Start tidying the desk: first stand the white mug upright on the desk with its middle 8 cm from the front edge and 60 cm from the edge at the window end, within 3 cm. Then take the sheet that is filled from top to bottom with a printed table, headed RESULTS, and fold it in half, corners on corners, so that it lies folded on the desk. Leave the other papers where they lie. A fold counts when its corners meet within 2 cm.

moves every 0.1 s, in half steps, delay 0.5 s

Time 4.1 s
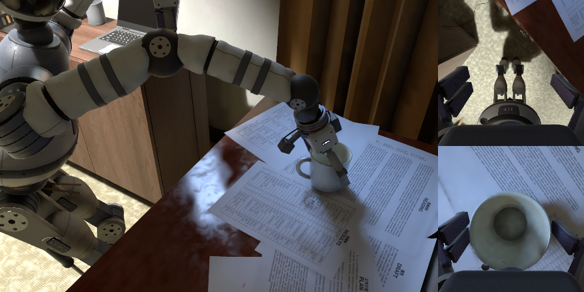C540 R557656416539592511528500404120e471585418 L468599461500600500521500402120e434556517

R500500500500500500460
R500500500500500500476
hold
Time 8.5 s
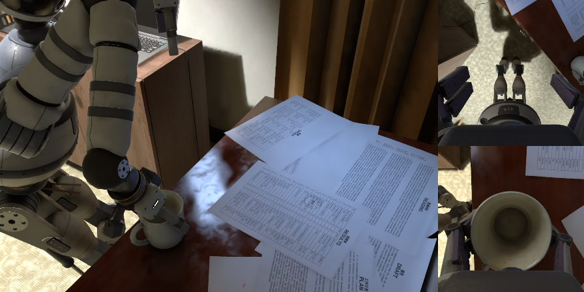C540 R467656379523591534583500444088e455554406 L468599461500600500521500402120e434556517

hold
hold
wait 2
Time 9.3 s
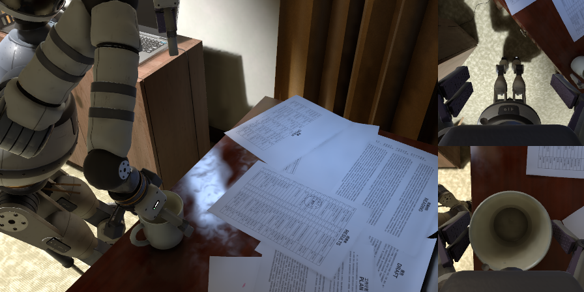C540 R467656379523591534583500444120e455554406 L468599461500600500521500402120e434557517

R499446499
R503430500499500501493e459478541
R517430506497500503500e461488555
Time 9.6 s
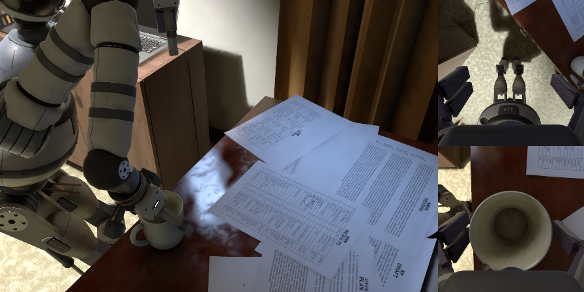C540 R467656379523591534583500444120e455554406 L468599461500600500521500402120e434556517

R538444516494502506487e473504561
R563466528490502507500e488522568
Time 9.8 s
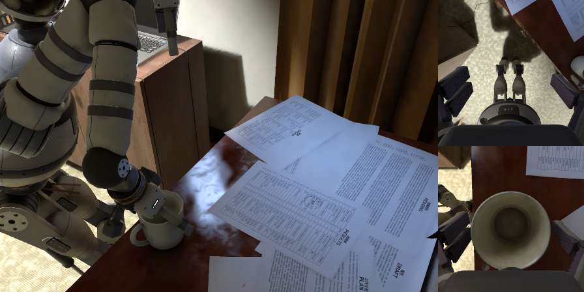C540 R466653379523591534583500444120e453553408 L468599461500600500521500402120e434556517

R582482540489502508472e494526562
R591496548487502510500e490514535
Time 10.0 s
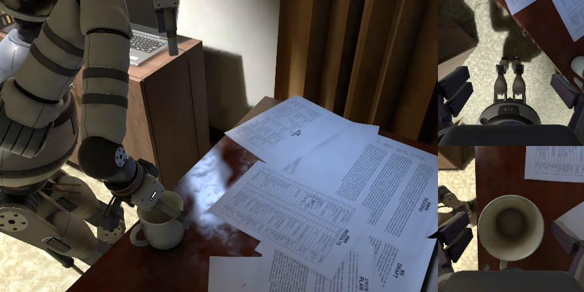C540 R466646379523591533583500444120e449550412 L468599461500600500521500402120e434556517

R596502549484502510483e491504514
R597506548484502510500e504508507
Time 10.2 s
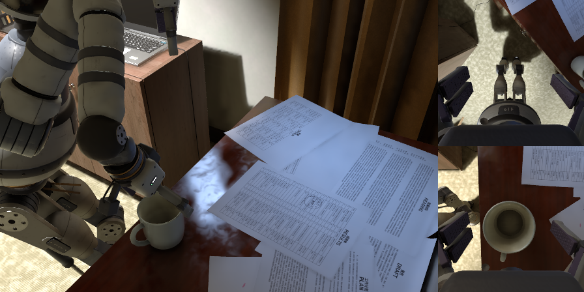C540 R468641380522592532583500444120e447549415 L468599461500600500521500402120e434556517

R596510549484502510475e521520507
R596518549484502510500e534534509
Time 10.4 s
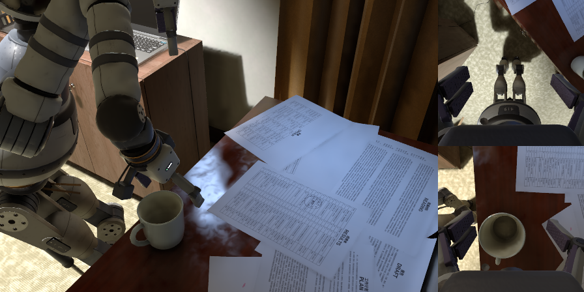C540 R475638383519594528582500443100e445551422 L468599461500600500521500402120e434556517

R596518549482502510486e540536503
R589520548482502510500e543534489
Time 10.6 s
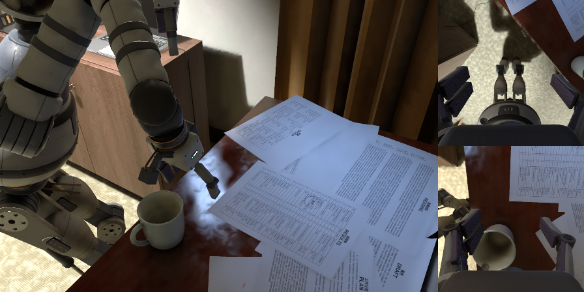C540 R485638388515596523582501442089e444554426 L468599461500600500521500402120e434557517

R582518543486504508500e541528476
R562516532490502504500e537524475
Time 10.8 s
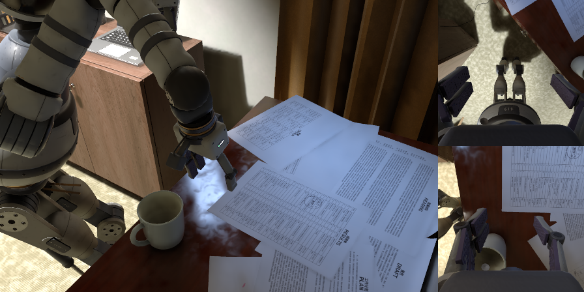C540 R497639394509598516581501442064e446556427 L468599461500600500521500402120e434557517

R541508519494502500500e523512480
R520506509
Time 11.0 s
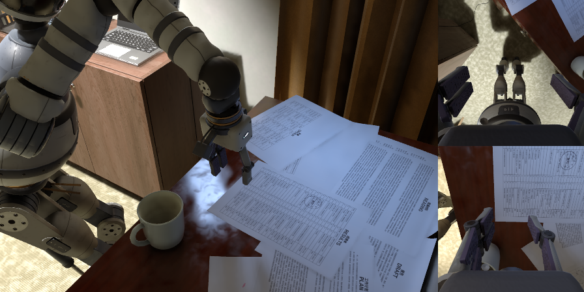C540 R504640397506599511581501441053e448558428 L468599461500600500521500402120e434556517

R507502504
R501500501500500500500
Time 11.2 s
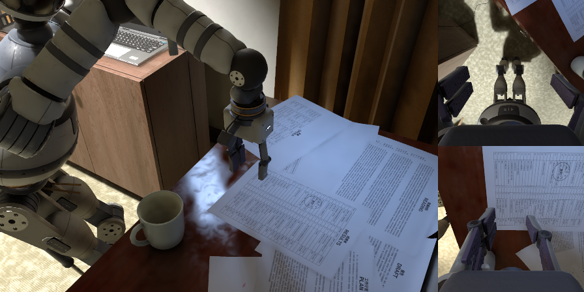C540 R513642402502600504580501441050e453561427 L468599461500600500521500402120e434556517

hold
hold
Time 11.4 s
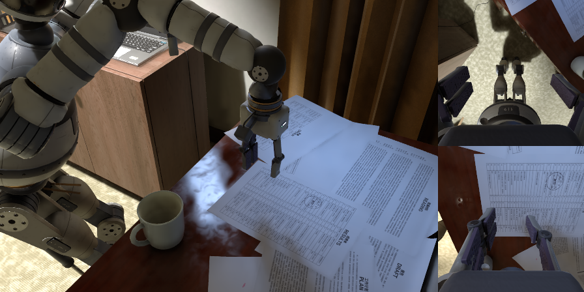C540 R519643405500600500580500440050e458565424 L468599461500600500521500402120e434556517

R500514497e503498492
R500528494e506498483
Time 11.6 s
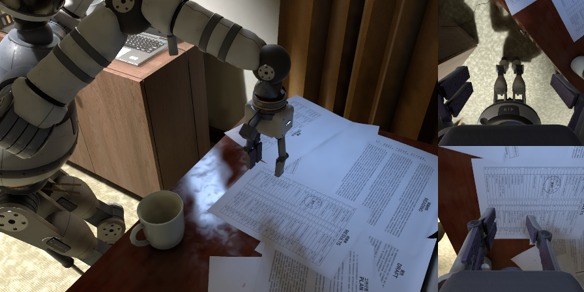C540 R520643405500600500580500439050e458565423 L468599461500600500521500402120e434556517

R500552492
R500566492501498499500
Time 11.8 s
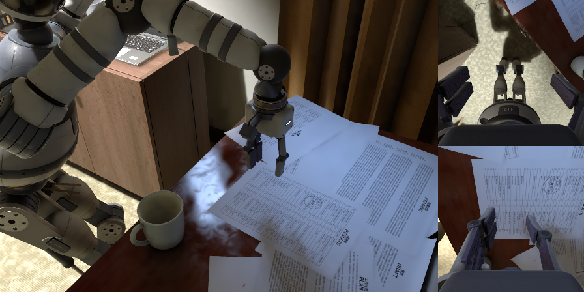C540 R520643406500600500580500439050e458565423 L468599461500600500521500402120e434556517

R499568493
R499560496
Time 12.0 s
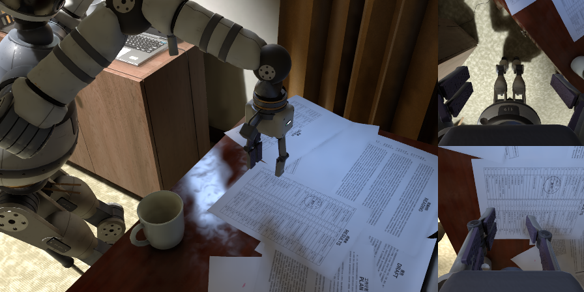C540 R520644405500600500580500439050e459565423 L468599461500600500521500402120e434556517

R499542496
R499526499
